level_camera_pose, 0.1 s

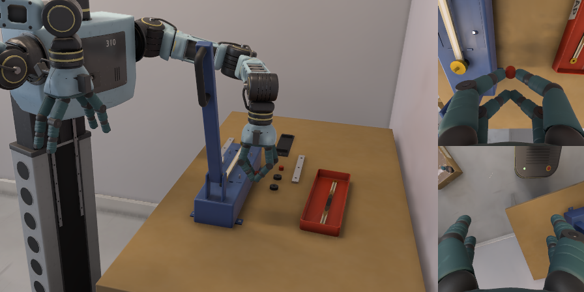R -270 336 854, 0 100 0, 57 0 82, 112, tips 19 -66 131, 19 66 131, -19 66 131, -19 -66 131. L 110 516 1072, -1 100 -7, 97 -1 -26, 10, tips 19 12 131, 19 -14 131, -19 -7 131, -19 5 131. Base. Camera 640, 1 38 92, 100 -3 0
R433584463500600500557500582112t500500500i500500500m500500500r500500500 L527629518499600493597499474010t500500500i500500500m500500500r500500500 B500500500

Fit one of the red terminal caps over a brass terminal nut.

L514624521499600493597500474000t500493497i500513495m500511495r500488494
